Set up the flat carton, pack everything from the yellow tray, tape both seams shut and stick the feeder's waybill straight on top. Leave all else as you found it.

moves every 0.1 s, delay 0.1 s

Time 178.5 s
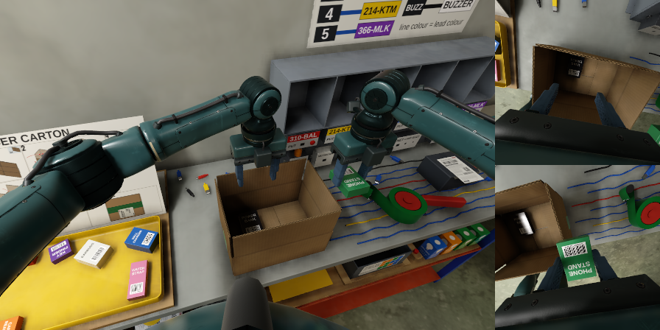C544 R552605346500600499596500527053e602563295 L501608349500600501596500527070e436563308 E500544

R437501502501500500500 L438497495499503500500e445499489
R437500502 L437498494e446498485
R439502502 L437498494499502500500
R441505502e454499516 L437497495500502500500
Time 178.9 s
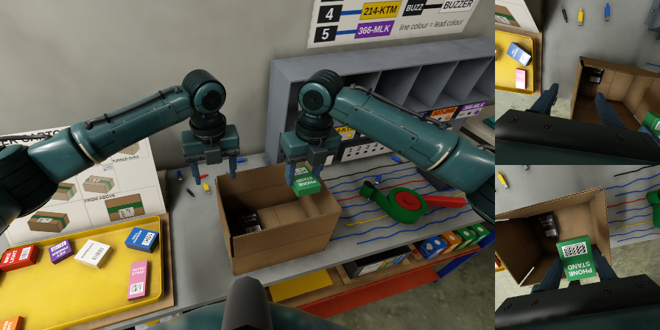C544 R526606347500600500596500527053e583565304 L475606347500600500597500524070e413562302 E500544

R453516503 L449498495500502500500
R474535503 L474499497
R492550505500499501500
R499552510 L502500500499500501500
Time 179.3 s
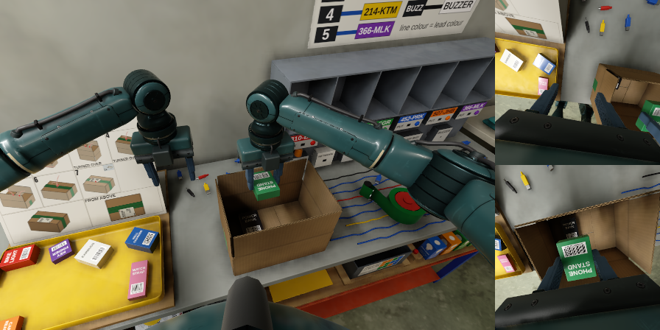C544 R510613348501600500596499527053e573567307 L459605346501600501598499521070e403562297 E500544

R499548510
R498545505501500500500 L499500500
R497542502503500500500
R491537503506500502500
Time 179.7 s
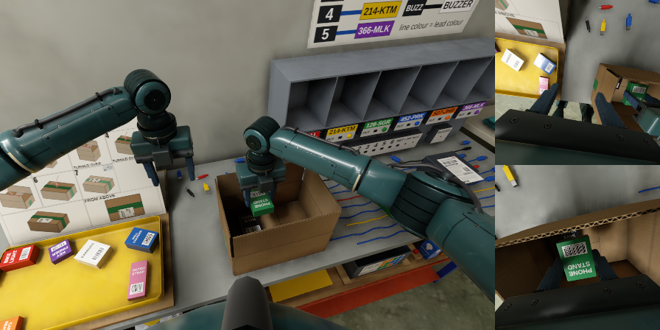C544 R509636351500600500596500527053e567576303 L459605345500600500598500521070e403561297 E500544

R487531504508500502500
R487526503507500502500e492509496
R491523503505500502500
R496522502
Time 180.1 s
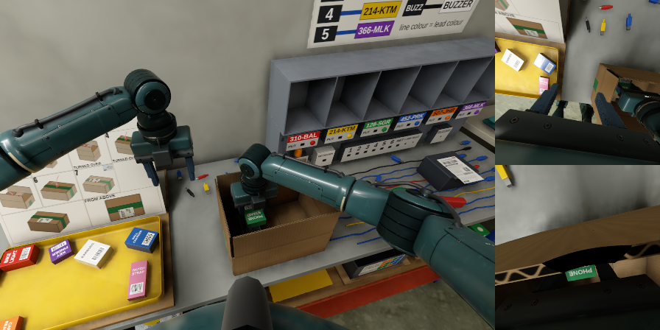C544 R504649352498600510596500527053e563581301 L459605345500600500598500521070e403561297 E500544

R499519500
hold
hold
hold
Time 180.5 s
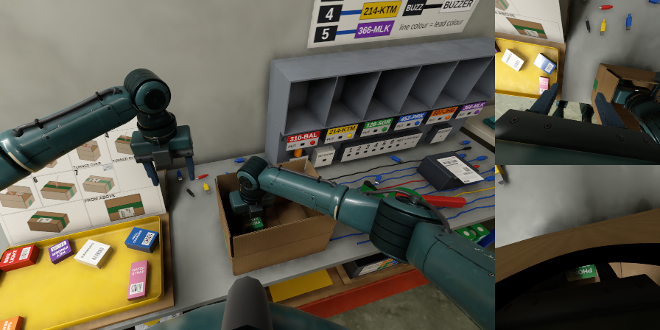C544 R503655353497599511596500527053e561583300 L459605345500600500598500521070e403561297 E500544

R500501500
R500502500
R500505500
R500500500
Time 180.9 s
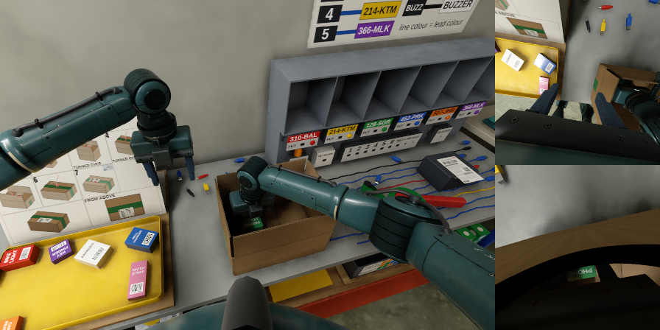C544 R503655353497599510596500527053e561583300 L458605345500600500598500521070e403561297 E500544

hold
hold
hold
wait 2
R500500500500500500514
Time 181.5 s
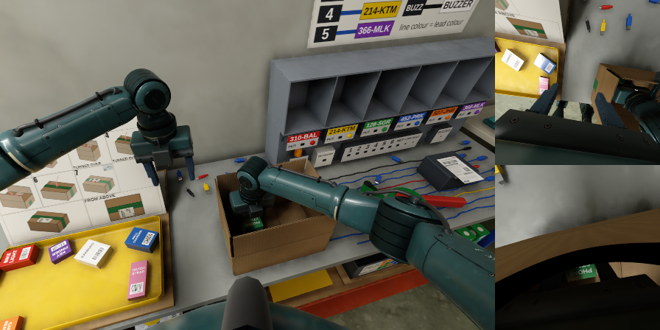C544 R503655353497599511596500527053e561583300 L458605345500600500598500521070e403561297 E500544

hold
hold
hold
hold
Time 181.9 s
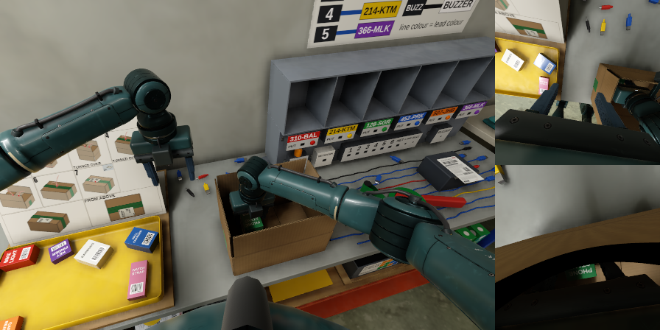C544 R503655353497599511596500527067e561583300 L458605345500600500598500521070e403561297 E500544

R500497500
R500493499
R504481498498500499500
R510469497495500498500
R514456497493500498500
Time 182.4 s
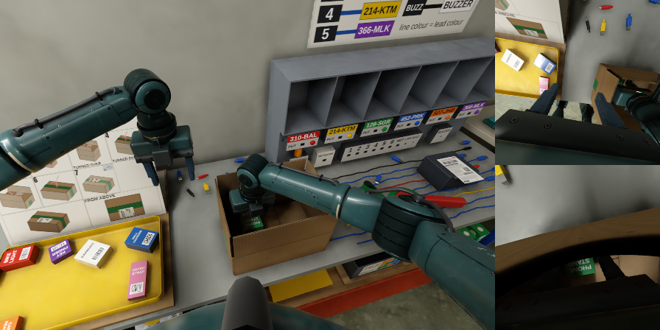C544 R504649352498600509596500527067e564580301 L459605345500600500598500521070e403561297 E500544

R514447497493500498500
R509441498495500498500
R504439499e509473511 L500500501
R499442498499502500500e505474511 L499502518504500501500
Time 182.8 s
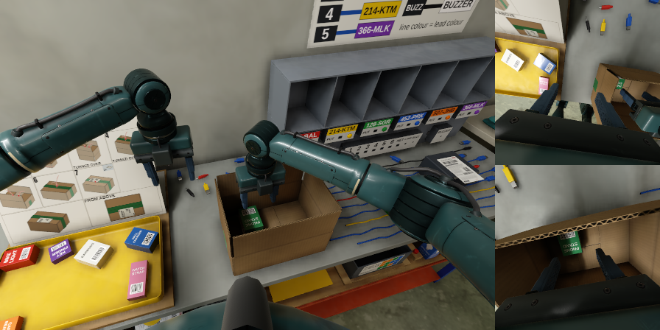C544 R509627351500600501596500528067e569571306 L458605345500600500598500521070e403561297 E500544

R497447497499505500500 L497505542510500502500
R492464490499513500500 L496507557514500503500
R485484482500524500500 L496507560516500503500
R480497477502531499500 L497504544513500503500
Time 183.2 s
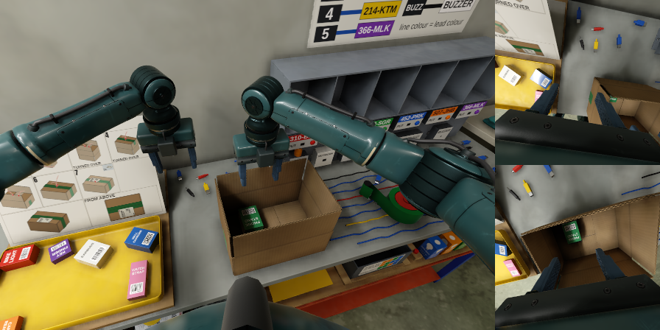C544 R507609349500600501598500519067e570565308 L457607360498599511598500522070e408561300 E500544

R479500477505533499500e491507498 L498501520
R485500483505524500500e495502500
Re499498501
R500501499500502500500
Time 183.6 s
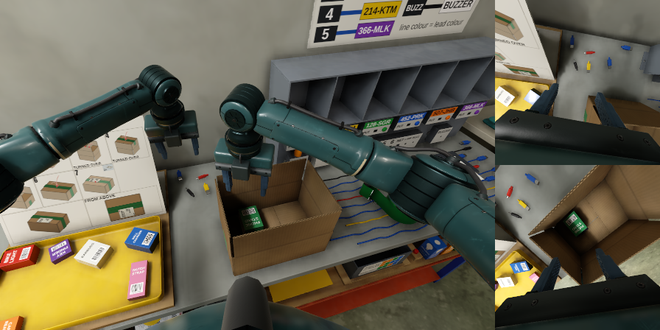C544 R500608340502600505597500477067e567568307 L456608371495597522598500522070e412561302 E500544

hold
R500500500
B500501505
B500505517
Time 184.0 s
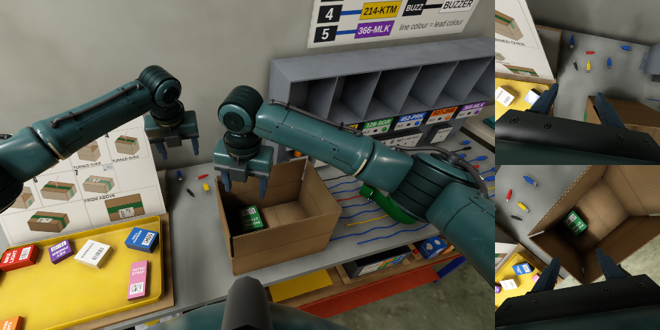C544 R499608340502600505597500475067e566567308 L456608371495597522598500522070e411561302 E500544

B500509533
B499513547
B499516558
B499519567
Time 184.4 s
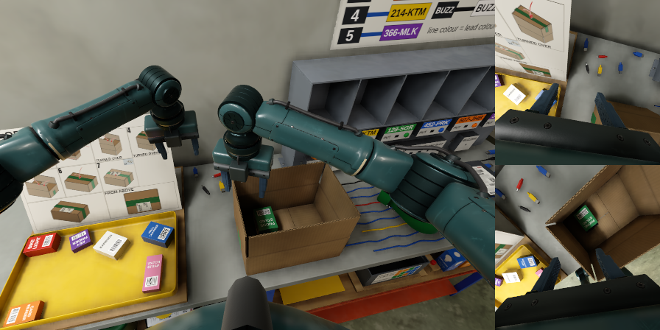C544 R499608340501600505597500475067e566567307 L456608371495597522598500522070e411561302 E500544

B499520572
B498520574
B498519571
B499517564
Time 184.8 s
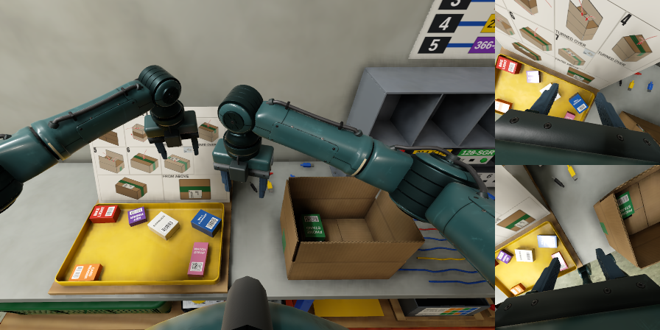C544 R499608340502600505597500475067e567567307 L456608371495597522598500522070e411561302 E500544

B499515554
B499512542
B500508528
B500503513
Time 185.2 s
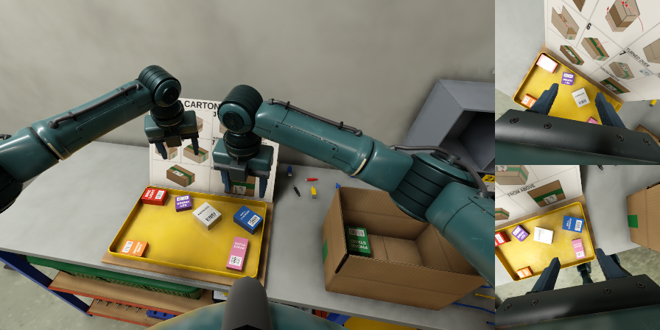C544 R500608340502600505597499475067e566567308 L457608371495597522598500522070e411561301 E500544

hold
hold
hold
hold
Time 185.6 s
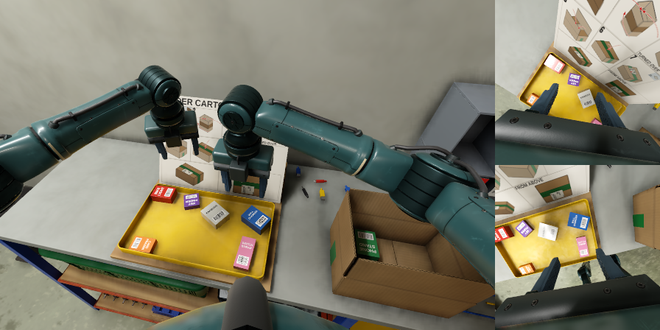C544 R499608340502600505597500475067e566567307 L456608371495597522598500522070e411561302 E500544

hold
hold
R500522487498500501493 L500524498492500498493
R499545476496500501500 L499548496485500497500
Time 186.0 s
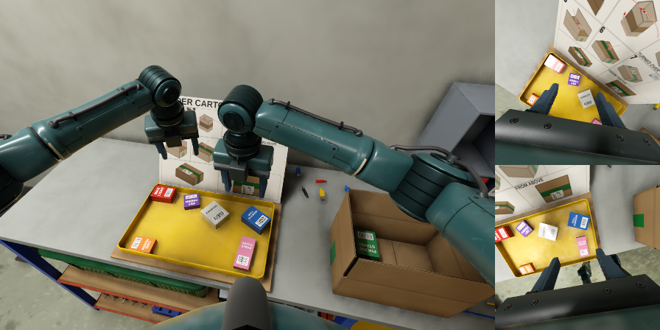C544 R499608340502600505597500475067e567567307 L456608371495597522598500522070e411561302 E500544

R499558474 L499560496488499497500
R499558479499499500500 L499558499497499499500
R499559485502499500500 L498558501508499502500
R500556492503499500500e500520487 L499553503515500503500e496523487
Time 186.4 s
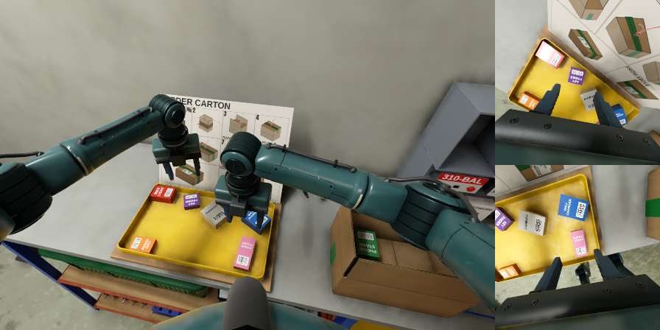C544 R499629330501600502597500476060e568579301 L456630370498600508597500523063e418569302 E500544

R500536497503500500500 L499533503512500502500
R500512499 L500511501506500501500
hold
hold
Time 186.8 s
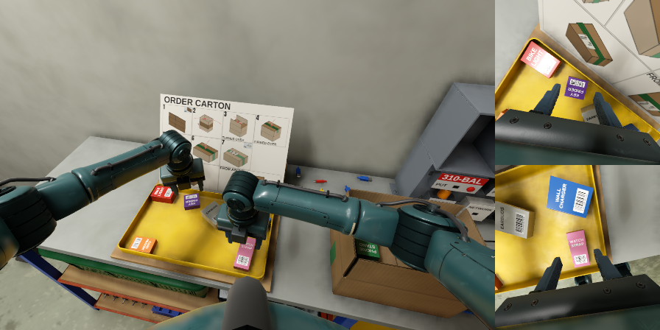C544 R499645328501600505597500476060e569585298 L456645371495597522597500523063e417576298 E500544

R500511501500501500500 L500512501
R499522501500503500500 L500522501500501500500
R499522500 L500521500
R500513500 L499513500
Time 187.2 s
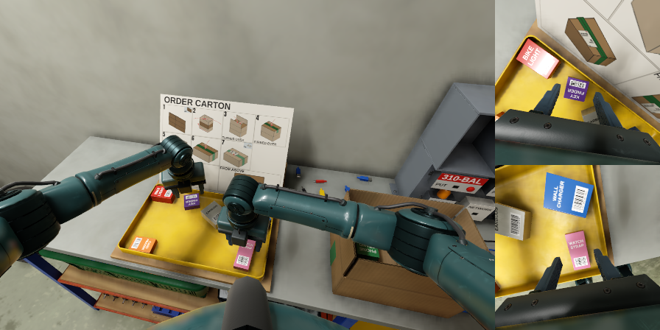C544 R499651328501600505596500473060e567587296 L456651371495597522598500522063e420578298 E500544

R500509500500500500500 L500510500
R500509500 L501509500
R500509500 L501509500
R500509500 L499509500
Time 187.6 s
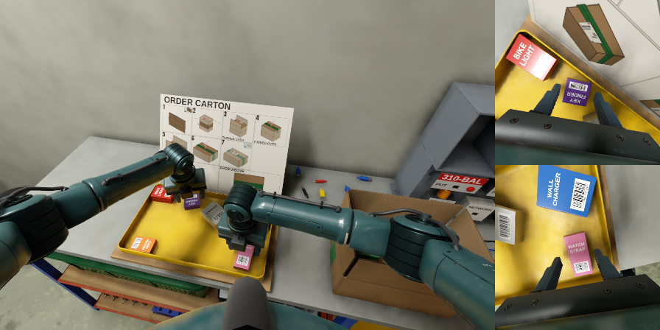C544 R499655328501600505596500473060e566589295 L456655371495597523598500522063e422580297 E500544

R500509500 L500509500
R500508500 L500508500
R500505500 L500505500
R500502500
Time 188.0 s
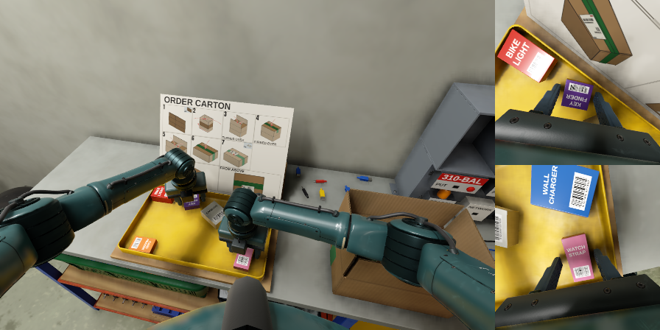C544 R499659328501600505596500473060e565590294 L456658371495597523598500522063e423581297 E500544

L500500500
hold
R500500500500500500460 L500500500500500500460
R500500500500500500460 L500500500500500500460
R500500500500500500460 L500500500500500500460
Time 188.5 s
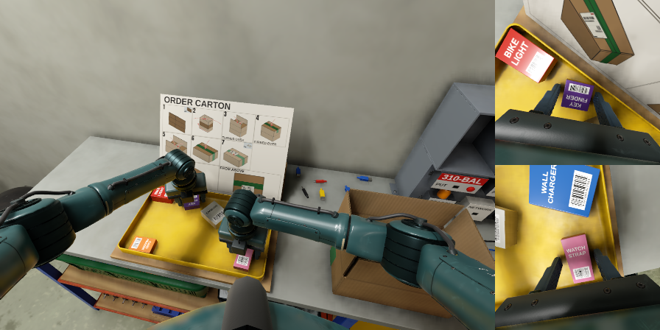C544 R499659328501600505596500473059e565590294 L456659371495597523598500522059e423581297 E500544

R500500500500500500460 L500500500500500500460
R500500500500500500460 L500500500500500500490
L500500500500500500490
L500500500500500500490
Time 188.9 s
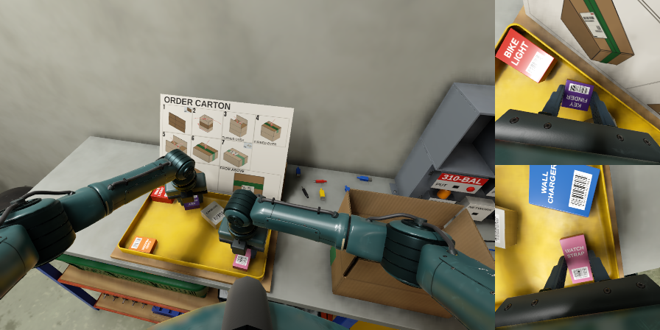C544 R499659328501600505596500473039e565590294 L456659371495597523598500522047e423581297 E500544

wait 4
R500484500 L500483500
R501467500e508488509 L500466500499500500500
R503456501500497500500e511482512 L502453499497500499500e485480506
R506454501499493500500 L505449496494499499500e490477509
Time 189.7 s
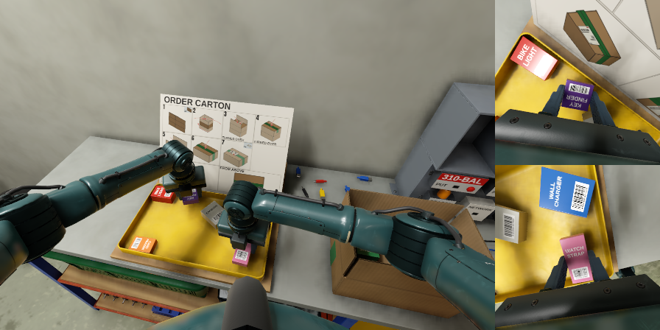C544 R499648328501600506597500475039e569586297 L456647371495598521598500522047e419576298 E500544

R509448502497489500500 L508443495491499498500e496475512
R512444502497485500500 L511439493489499498500
R514442503497483500500 L515440491488499497500
R518445503497484499500 L522447489488499497500
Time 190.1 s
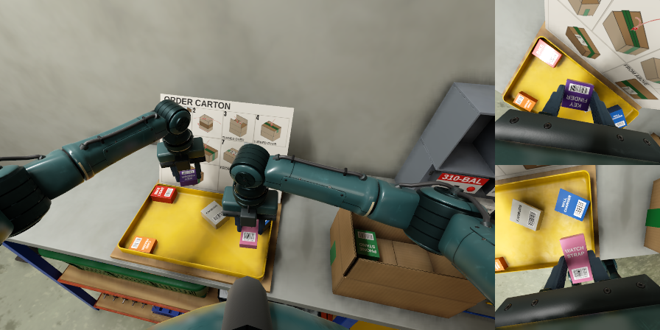C544 R504624329500600503600500495039e575576302 L460622368498600507597500524047e418566303 E500544

R527457506497487499500 L534462485492499498500
R538470509498490500500 L546476481
R550483511499493500500 L555486477e524497508
R557491512500495500500 L559490476
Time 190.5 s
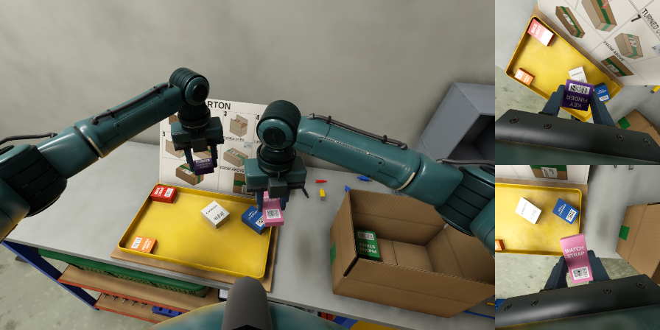C544 R516611332500600500600500510039e583569303 L475611362500600501597500525047e424563306 E500544

R559494513500496500500 L560493476
R559495513499496500500e541487480 L560493476
R559495513500496500500 L560493475
R560495513500496499500 L555493477500499500500
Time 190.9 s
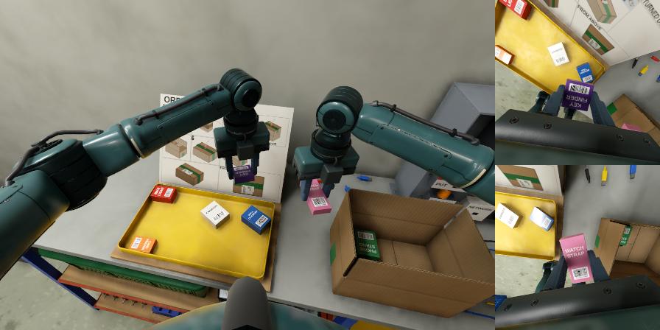C544 R544608338499600500599501517039e604564293 L504607350500600501597500525047e442562309 E500544

R560496512500496499500 L535496485
R559495513500496500500
R559495513500495500500 L500500500
R555495512500496500500
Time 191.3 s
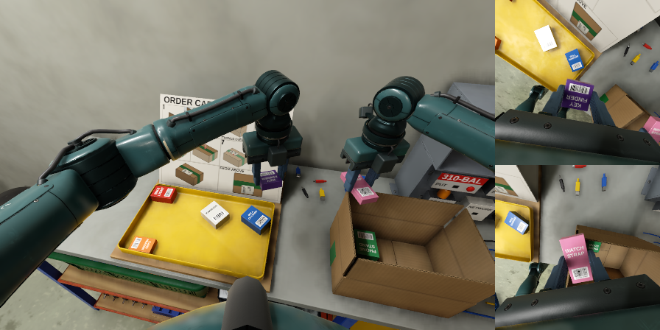C544 R567606343500600500598500522039e613560286 L513606347500600501597500526047e449562309 E500544

R535497508500498499500
R513499503500499499500
hold
hold
